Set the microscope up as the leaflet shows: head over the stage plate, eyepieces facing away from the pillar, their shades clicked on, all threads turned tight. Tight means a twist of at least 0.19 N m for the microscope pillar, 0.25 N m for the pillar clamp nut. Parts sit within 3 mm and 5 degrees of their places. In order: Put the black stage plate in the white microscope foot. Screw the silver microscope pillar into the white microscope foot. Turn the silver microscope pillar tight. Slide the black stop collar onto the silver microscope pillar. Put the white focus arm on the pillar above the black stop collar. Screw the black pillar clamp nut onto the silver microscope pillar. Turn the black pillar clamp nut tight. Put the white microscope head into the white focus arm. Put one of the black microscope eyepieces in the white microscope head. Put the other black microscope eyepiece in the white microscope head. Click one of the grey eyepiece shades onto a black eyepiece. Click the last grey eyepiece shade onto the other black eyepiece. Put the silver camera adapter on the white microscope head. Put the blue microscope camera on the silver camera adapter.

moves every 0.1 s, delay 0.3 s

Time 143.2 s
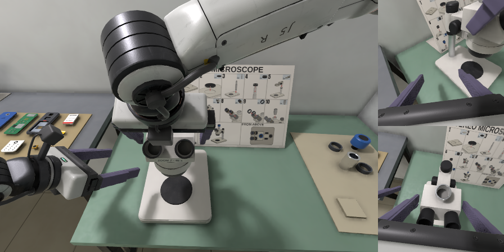C541 R491573324500587550600500500128e563494301 L455601329544564563582500443103e372559234

R519460516503499500500 L500453500
R527464523505499500500 L501450500
R534476528506498500500 L501450500
R539487532506498500500 L501450500
R540500533506499500500 L500450500
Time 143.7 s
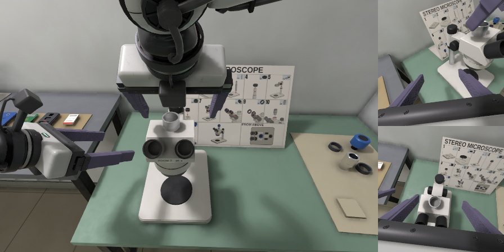C541 R497555329499585553600501501128e571489296 L455581329543564563582500443103e371553236

R539511533507499500500 L500450501
R537519531507498500500e536520494 L500452501
R536524530507498500500e533522494 L501456500e505480515
R534527528507499500500e531525495 L501467500
R533530527506499500500e528526495 L500480500
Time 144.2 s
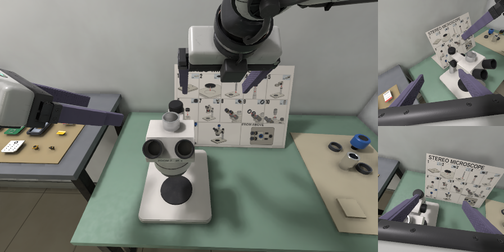C541 R518554346496578562600501505128e592495294 L455554328544564563582500443103e372544244

R532532527506498500500e526527494 L500491501
R531532526507498500500e524527493
R530531525506499500500
R529528524506499500500 L500500500
R523519519505499500500
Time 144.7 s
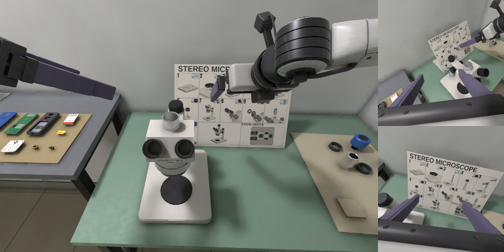C541 R534568360494571570600500508128e609508290 L455541328543564563582500443103e374537249

R516511512503499500500
R507504506
hold
hold
hold
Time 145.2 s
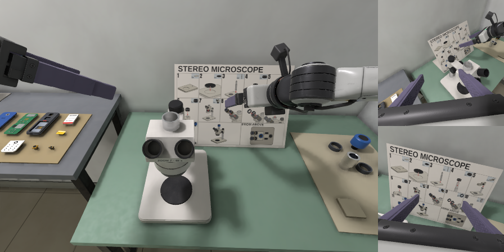C541 R548581372492564576599500510128e618520287 L455541329543564563582500443103e374537249

hold
hold
hold
R499500500
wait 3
B499500496
B499500485
